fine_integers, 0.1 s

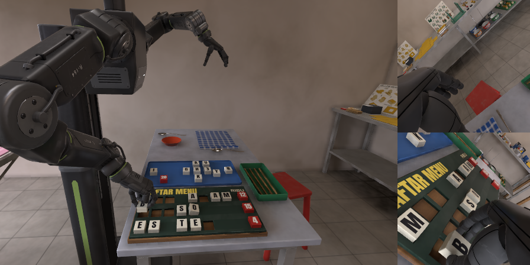R 142 -239 59, 0 0 -100, 100 -2 0, 25, tips 13 19 105, 20 57 106, 5 56 106, -8 36 47, -18 35 43. L 429 202 470, 0 0 -100, -100 0 0, 81, tips 13 10 103, 18 -89 104, 3 -90 105, -11 -90 102, -24 -88 86. Base. Camera 241 -796 482, 11 94 -32, 99 -11 3
14184,-23898,5859,22415,21998,71,2508,1332,1877,10452,2003,5656,10561,499,5634,10561,-834,3554,4714,-1814,3472,4269,42898,20167,47023,22215,-22191,-28,8060,1264,1036,10330,1774,-8905,10425,332,-8955,10524,-1055,-9010,10210,-2367,-8788,8574,0,0,0

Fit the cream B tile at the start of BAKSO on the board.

14288,-23684,5229,22228,22198,62,1021,1387,3535,10048,1894,4797,10350,541,4772,10269,-842,3570,4690,-1769,3435,4300,42872,20157,47037,22218,-22197,-16,8060,1264,1036,10330,1774,-8905,10425,332,-8955,10524,-1055,-9010,10210,-2367,-8788,8574,2,3,1
